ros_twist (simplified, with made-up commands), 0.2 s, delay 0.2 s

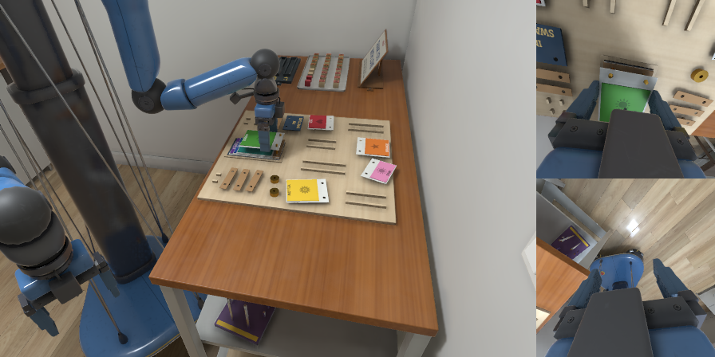R 474 -166 90, 0 0 -100, 0 -100 0, 94. L 268 436 57, 0 0 -100, 59 -81 0, 89. Base. Camera 940 -117 626, -60 48 -64, 66 75 -5

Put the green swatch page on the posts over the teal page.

right_twist: {linear: {x: 0.000, y: 0.000, z: 0.000}, angular: {x: 0.00, y: 0.00, z: 0.00}}
right_gripper: {position: 0.094}
left_twist: {linear: {x: 0.001, y: 0.000, z: -0.024}, angular: {x: 0.00, y: 0.00, z: 0.00}}
left_gripper: {position: 0.084}
cmd_vel: {linear: {x: 0.000, y: 0.000}, angular: {z: 0.00}}
